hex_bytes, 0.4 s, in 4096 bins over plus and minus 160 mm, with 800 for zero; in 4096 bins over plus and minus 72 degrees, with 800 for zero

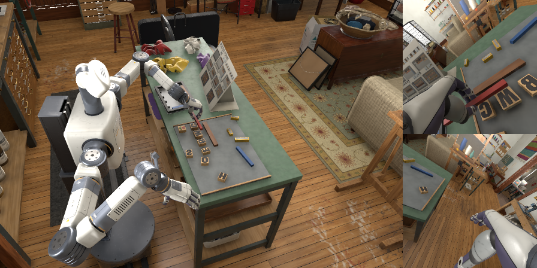R -48 980 633, 0 100 0, 100 0 7, 96, tips 15 -12 123, 21 106 124, 4 106 125, -13 107 122, -28 104 102. L 0 1163 1328, 1 100 0, -93 0 -36, 8, tips 15 -35 124, 24 -58 125, 6 -58 125, -10 -42 56, -22 -42 51. Base. Camera 1249, 2 70 71, 100 -3 0

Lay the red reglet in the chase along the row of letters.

8008008008008008000008008008008008008008008008008008008008008008002398DD7FD7FF7FC7E9FFF800800800800800800800800800800800800800800800800800800
